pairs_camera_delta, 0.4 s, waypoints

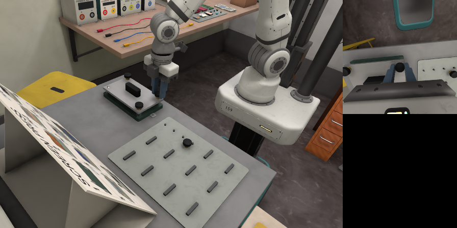R -43 -73 837, -11 77 63, 73 49 -47, 26. Camera 544, 11 -77 -63

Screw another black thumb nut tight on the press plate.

position x=-1 y=+1 z=+1 rotation rx=-5.5 ry=+39.5 rz=+32.7 grip=-6
